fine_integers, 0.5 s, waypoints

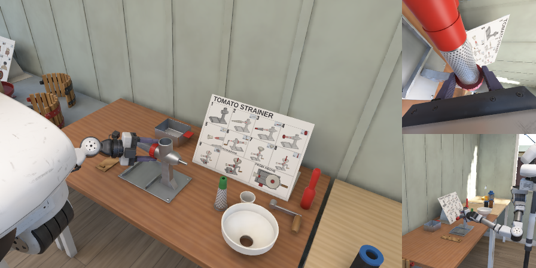R 727 111 150, 74 -62 -25, 33 0 95, 58. Base. Camera 78 -457 814, 71 41 -57, 52 -85 4
72703,11075,15025,15868,9553,4621,5838,0,0,0

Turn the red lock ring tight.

72832,10973,15014,15366,8495,5643,7369,-3,-6,-2
